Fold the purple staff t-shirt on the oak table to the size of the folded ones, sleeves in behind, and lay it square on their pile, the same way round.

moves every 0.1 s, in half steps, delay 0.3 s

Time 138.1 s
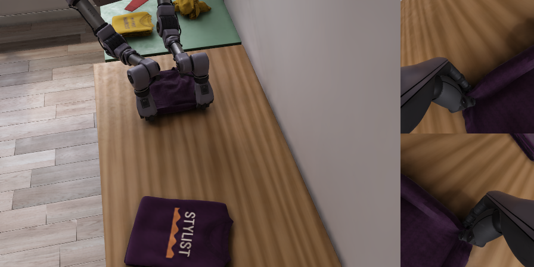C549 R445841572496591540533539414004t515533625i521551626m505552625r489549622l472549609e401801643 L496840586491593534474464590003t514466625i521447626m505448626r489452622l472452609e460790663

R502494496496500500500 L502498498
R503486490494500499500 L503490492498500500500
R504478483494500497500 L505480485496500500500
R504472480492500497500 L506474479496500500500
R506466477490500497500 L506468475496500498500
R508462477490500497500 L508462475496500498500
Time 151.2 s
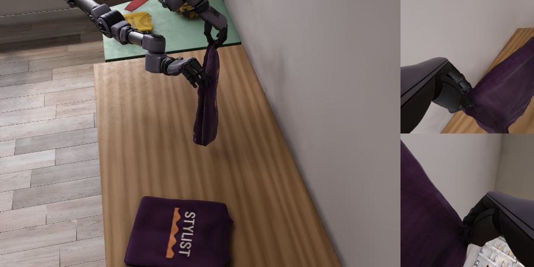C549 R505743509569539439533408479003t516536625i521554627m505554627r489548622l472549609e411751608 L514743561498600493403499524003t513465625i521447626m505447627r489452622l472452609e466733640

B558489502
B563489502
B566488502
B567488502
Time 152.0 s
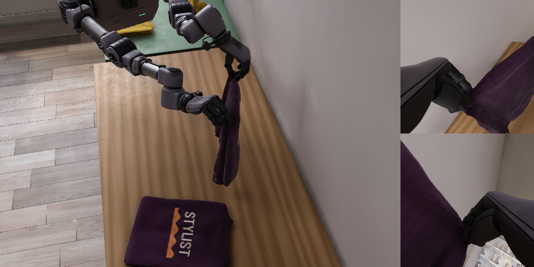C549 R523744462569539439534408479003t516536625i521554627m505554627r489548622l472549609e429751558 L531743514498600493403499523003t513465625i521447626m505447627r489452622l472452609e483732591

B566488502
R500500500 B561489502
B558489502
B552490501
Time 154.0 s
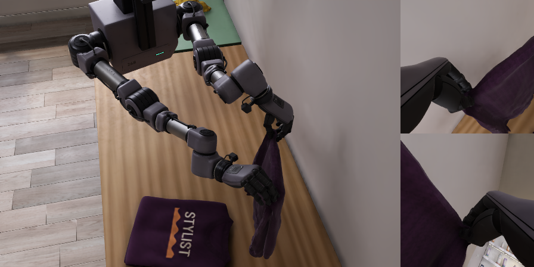C549 R547743402570539440534408480003t517536625i521554627m505554627r489548622l472549609e451751496 L555743454498600493402499522003t513465625i521447626m505447627r489452622l472452609e506732530

hold
hold
hold
hold
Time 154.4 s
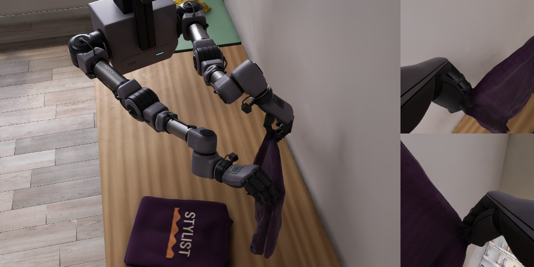C549 R547743402570539440534408480003t517536625i521554627m505554627r489548622l472549609e451751496 L555743454498600493402499522003t513465625i521447626m505447627r489452622l472452609e506732530

hold
hold
hold
hold
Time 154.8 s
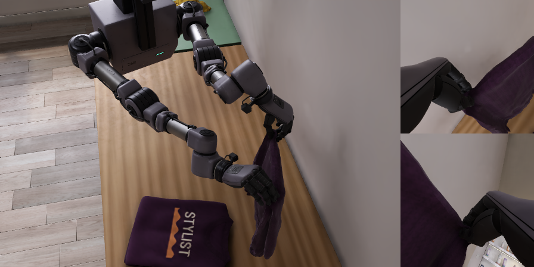C549 R547743402570539440534408480003t517536625i521554627m505554627r489548622l472549609e451751496 L555743454498600493402499522003t513465625i521447626m505447627r489452622l472452609e506732530

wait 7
R500504500 L500502500
R500516500e500516500 L500514500e500516500
R500532500e500530500 L500532500e500534500
R500546500e498542498 L500548502e500550498
R500548500e498546498 L500548502e500552500
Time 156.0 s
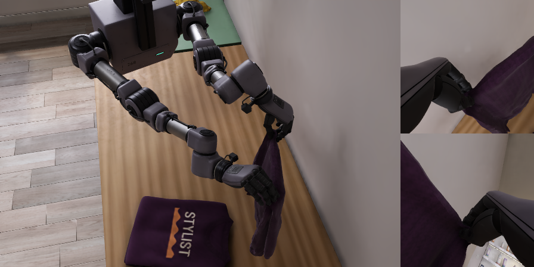C549 R547744402570539440534408480003t517536625i521554627m505554627r489548622l472549609e451752496 L555743453498600492402499522003t513465625i521447626m505447627r489452622l472452609e506734530

R500544498e500546500 L500544500e500546500
R500538498e500542500 L500538500e500538500
R500528500e502536502 L500528500e500526502
R500514500
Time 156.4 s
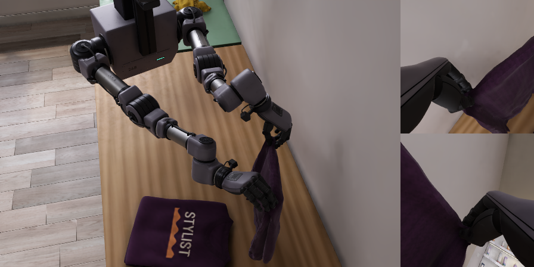C549 R547754402570539440534408480003t517536625i521554627m505554627r489548622l472549609e451762496 L555753454498600493402499522003t513465625i521447626m505447627r489452622l472452609e506745530

hold
hold
hold
hold
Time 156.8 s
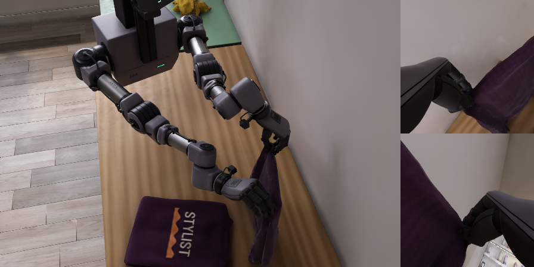C549 R547759402570539440534408480003t517536625i521554627m505554627r489548622l472549609e451766496 L555758454498600493402499522003t513465625i521447626m505447627r489452622l472452609e506748530

hold
hold
hold
hold
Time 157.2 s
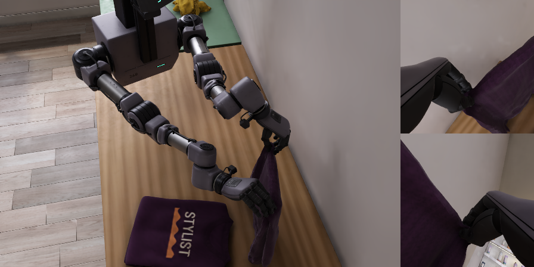C549 R547759402570539440534408480003t517536625i521554627m505554627r489548622l472549609e451766496 L555758454498600493402499522003t513465625i521447626m505447627r489452622l472452609e506748530

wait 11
B497493500
B493480500
B488465499
B484454499
B482449499
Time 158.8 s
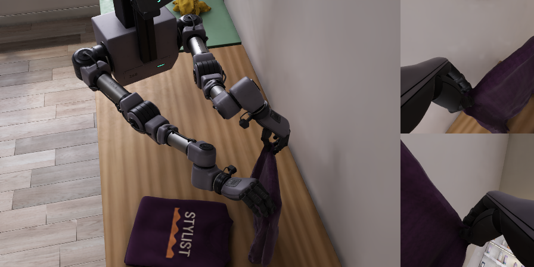C549 R545758402570539440534408480003t517536625i521554627m505554627r489548622l472549609e448766495 L553758453498600493402500522003t513465625i521447626m505447627r489452622l472452609e502748529

B482448500
R500500500 B484453500
B487463499
L506498501 B491475499
